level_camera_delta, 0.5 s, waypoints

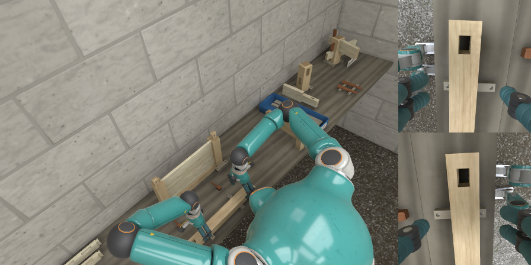R 30 1113 688, -1 100 0, 69 0 -73, 77, tips 0 -48 145, 12 46 146, -12 47 147. L -163 1113 509, 0 100 0, -67 0 74, 78, tips 0 48 146, 12 -47 147, -12 -47 147. Base. Camera 1219, -10 72 69, 99 14 0

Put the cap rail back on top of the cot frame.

R499527500500500500488t500507500i500493500m500494500 L500527499500501501489t500496500i500507500m500506500 B500500500
